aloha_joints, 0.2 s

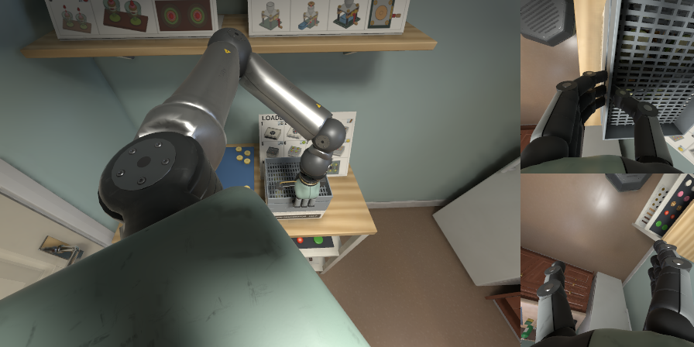R joints -36 139 48 110 -76 36 58, 490 -272 459, 0 0 -100, 0 100 0, 126, tips 0 -75 145, 23 74 147, 0 74 147, -23 74 147. L joints 98 55 -121 125 -71 -16 38, 407 296 170, 6 10 -99, 49 86 11, 0, tips 0 9 144, 23 -7 146, 0 -7 146, -23 -7 146. Torso joints 924. Base. Head 58 52. Camera 95 64 783, 33 52 -79, 85 -53 0
[1.706, 0.966, -2.111, 2.184, -1.235, -0.276, 0.661, 0.00, 0.000, 0.009, 0.144, 0.023, -0.007, 0.146, 0.000, -0.007, 0.146, -0.023, -0.007, 0.146, -0.620, 2.424, 0.846, 1.915, -1.331, 0.620, 1.016, 1.00, 0.000, -0.075, 0.145, 0.023, 0.074, 0.147, 0.000, 0.074, 0.147, -0.023, 0.074, 0.147, 0.924, 0.000, 0.000, 0.000, 1.008, 0.910]

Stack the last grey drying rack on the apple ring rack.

[1.703, 0.966, -2.110, 2.182, -1.233, -0.278, 0.659, 0.00, 0.000, -0.022, 0.122, 0.023, 0.011, 0.137, 0.000, 0.010, 0.138, -0.023, 0.012, 0.137, -0.619, 2.423, 0.847, 1.916, -1.331, 0.620, 1.017, 1.00, 0.000, -0.075, 0.145, 0.023, 0.074, 0.147, 0.000, 0.074, 0.147, -0.023, 0.074, 0.147, 0.924, 0.000, 0.000, 0.000, 1.007, 0.910]
